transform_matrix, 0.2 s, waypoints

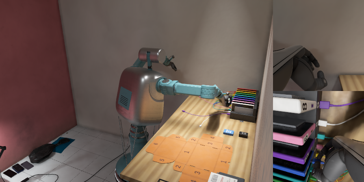R 650 -412 82, 99 -12 -9, -8 9 -99, 2, tips 17 35 107, 18 57 109, 6 45 63. L 535 127 249, 47 -40 -79, -64 -76 0, 6, tips 18 -32 107, 18 -62 108, 6 -43 74. Base. Camera -859 -1448 804, 48 81 -34, 85 -52 -5
right matrix: -0.130 -0.083 0.988 0.650 -0.988 0.089 -0.122 -0.412 -0.078 -0.993 -0.093 0.082; gripper: 0.002; thumb: 0.017 0.035 0.107; index: 0.018 0.057 0.109; middle: 0.006 0.045 0.063
left matrix: 0.600 -0.644 0.474 0.535 -0.509 -0.765 -0.395 0.127 0.618 -0.004 -0.787 0.249; gripper: 0.006; thumb: 0.018 -0.032 0.107; index: 0.018 -0.062 0.108; middle: 0.006 -0.043 0.074
base: 0.000 0.000 0.000

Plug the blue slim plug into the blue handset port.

right matrix: -0.139 -0.117 0.983 0.652 -0.982 0.147 -0.121 -0.416 -0.130 -0.982 -0.135 0.081; gripper: 0.000; thumb: 0.022 0.061 0.088; index: 0.025 0.032 0.088
left matrix: 0.600 -0.644 0.474 0.535 -0.509 -0.765 -0.395 0.126 0.617 -0.005 -0.787 0.249; thumb: 0.018 -0.032 0.106; middle: 0.006 -0.044 0.075
base: 0.000 -0.001 -0.001
